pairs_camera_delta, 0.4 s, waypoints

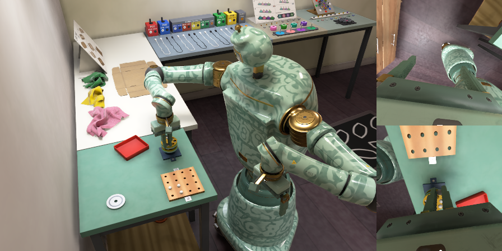R -88 78 1292, 3 81 59, -90 28 -34, 13. L 262 238 995, 11 77 62, -50 -50 71, 110. Base. Camera 924, -4 -81 -59

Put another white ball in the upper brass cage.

R: position x=-1 y=-15 z=+27 rotation rx=+0.5 ry=-1.3 rz=-1.3 grip=-2 | L: position x=+0 y=+0 z=+0 rotation rx=-0.3 ry=-0.5 rz=+0.7 | base forward=+0 left=+0 turn_left=+0.0
